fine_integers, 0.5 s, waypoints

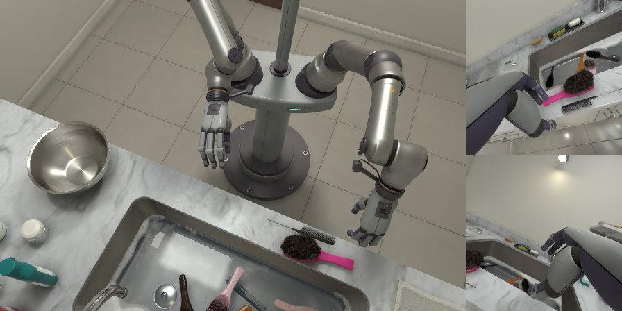R 548 -138 476, 63 20 -75, 78 -14 61, 80, tips 17 3 136, 27 100 138, 5 99 138, -16 100 134. L 665 244 421, -13 -11 -98, -99 3 13, 46, tips 17 -21 137, 25 -83 138, 5 -83 138, -15 -84 134. Camera 982 -36 1371, -44 -7 -90, -15 99 -1
54790,-13792,47619,19616,18373,9130,7952,1675,348,13649,2694,9967,13771,550,9933,13800,-1623,10045,13393,66492,24417,42082,20753,-21195,-152,4556,1670,-2054,13710,2532,-8262,13811,550,-8258,13794,-1470,-8359,13398

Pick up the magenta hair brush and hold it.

55903,-13223,46637,19532,17770,8020,7972,1689,319,13648,2673,9972,13767,550,9906,13798,-1664,10103,13395,70842,25840,37137,19446,-23456,109,4537,1676,-2056,13714,2534,-8191,13833,550,-8253,13798,-1496,-8340,13396
